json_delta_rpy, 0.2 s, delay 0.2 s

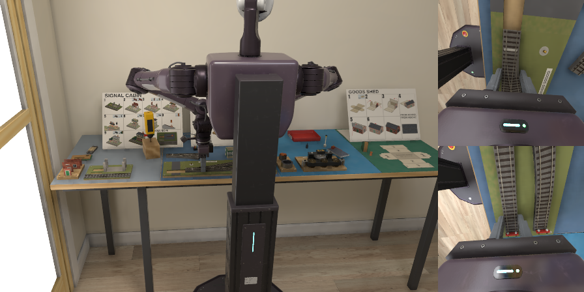R 319 -142 27, 0 0 -100, 100 -1 0, 29. L 326 142 28, -1 0 -100, 100 -1 -1, 40. Base. Camera -1193 242 792, 91 -10 -40, -11 -99 1

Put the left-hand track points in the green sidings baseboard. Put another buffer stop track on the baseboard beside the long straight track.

{"right": {"position": {"x": 0.1, "y": -0.1, "z": -0.4}, "grip": 0.00}, "left": {"position": {"x": -0.3, "y": 0.1, "z": -0.5}, "rotation": {"roll": 0.1, "pitch": -0.2, "yaw": 0.0}, "grip": 0.27}}
